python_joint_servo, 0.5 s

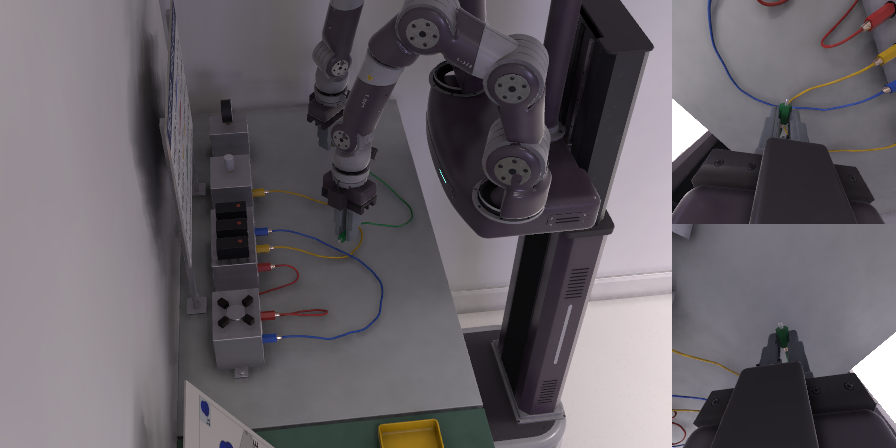R joints 1 8 46 112 -23 12 67, 339 -213 69, 4 -8 -100, -72 -69 3, 15. L joints -23 8 44 109 -20 19 86, 341 97 88, 6 10 -99, 69 -72 -3, 15. Torso joints 763. Base. Camera 508 1292 1254, -9 -72 -69, -99 13 -1
right.servo_j([0.021, 0.141, 0.808, 1.955, -0.393, 0.213, 1.164])
right.gripper.move(0.015)
left.servo_j([-0.404, 0.136, 0.764, 1.906, -0.354, 0.337, 1.502])
left.gripper.move(0.015)
torso.move(0.763)
base.move(0.000, 0.000, 0.000)

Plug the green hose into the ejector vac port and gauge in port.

right.servo_j([0.182, 0.412, 0.490, 1.929, -0.112, 0.216, 0.300])
right.gripper.move(0.000)
left.servo_j([-0.651, 0.457, 0.559, 1.558, -0.172, 0.519, 1.136])
left.gripper.move(0.000)
